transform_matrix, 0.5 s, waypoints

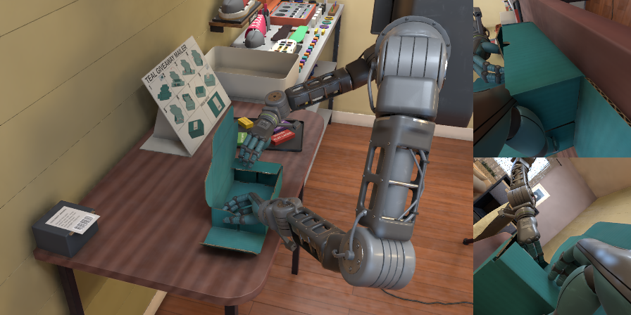R 424 -111 919, 24 55 -80, -4 83 56, 51, tips 15 13 124, 21 79 125, 4 79 125, -12 76 122. L 424 104 875, 88 15 -46, -14 99 5, 0, tips 11 -40 124, 19 -52 125, 4 -53 124, -13 -52 122. Base. Camera 71 1099 1741, 26 -80 -54, -95 -30 -2
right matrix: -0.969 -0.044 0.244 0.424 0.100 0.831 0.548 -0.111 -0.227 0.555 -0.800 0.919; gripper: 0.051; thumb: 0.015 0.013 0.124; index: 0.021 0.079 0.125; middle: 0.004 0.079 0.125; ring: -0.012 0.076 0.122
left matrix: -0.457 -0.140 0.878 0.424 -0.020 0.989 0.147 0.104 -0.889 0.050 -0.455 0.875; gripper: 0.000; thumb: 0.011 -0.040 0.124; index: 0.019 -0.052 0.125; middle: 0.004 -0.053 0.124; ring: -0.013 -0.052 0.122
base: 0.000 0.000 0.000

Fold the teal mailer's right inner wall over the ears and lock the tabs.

right matrix: -0.917 -0.048 0.395 0.427 0.070 0.958 0.279 -0.105 -0.392 0.284 -0.875 0.902; gripper: 0.031; thumb: 0.015 0.021 0.124; index: 0.021 0.076 0.125; middle: 0.005 0.078 0.125; ring: -0.012 0.075 0.122
left matrix: -0.451 -0.142 0.881 0.423 -0.016 0.988 0.151 0.107 -0.892 0.054 -0.448 0.867; thumb: 0.017 -0.064 0.114; index: 0.020 -0.039 0.120; middle: 0.004 -0.048 0.122; ring: -0.012 -0.047 0.120
